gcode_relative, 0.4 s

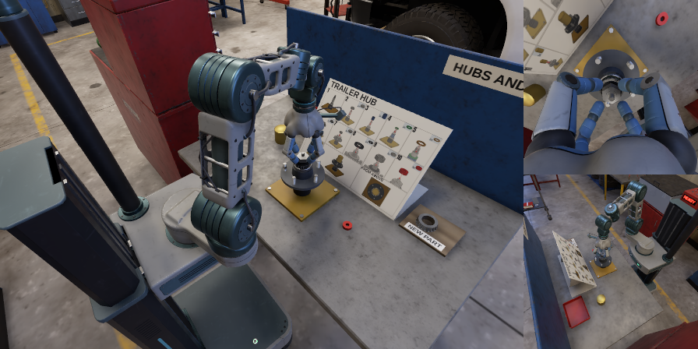R 428 -36 174, 0 0 -100, -100 -5 0, 43, tips 0 -31 156, 30 0 157, 0 31 157, -30 0 157. Base. Camera -17 -520 742, 37 61 -70, 81 -58 -8

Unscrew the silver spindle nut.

G91 G1 X0.1 Y0.1 Z-0.4 A0.1 B-0.1 C-45.2 S48.2
M100 (middle) 0.0 -1.2 0.1
